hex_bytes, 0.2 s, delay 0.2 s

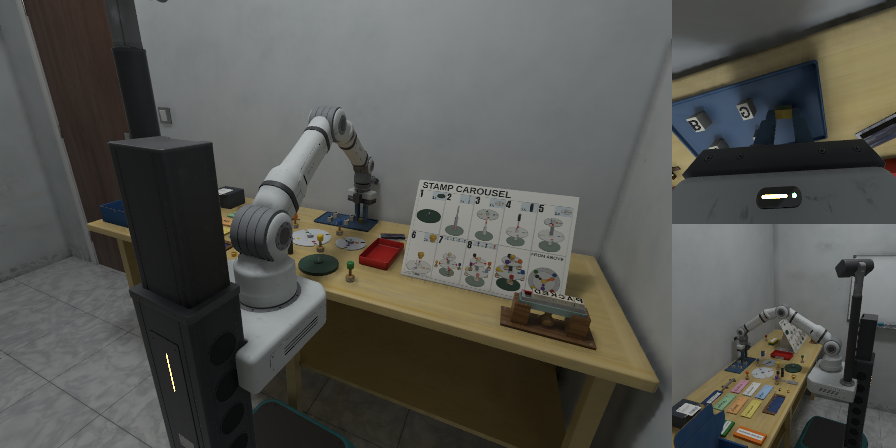R 108 490 1307, -1 100 -1, 80 0 -60, 23. Base. Camera 518, 0 37 93, 100 -1 0

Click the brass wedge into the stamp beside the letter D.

8007FF74D800800800FF6800800800
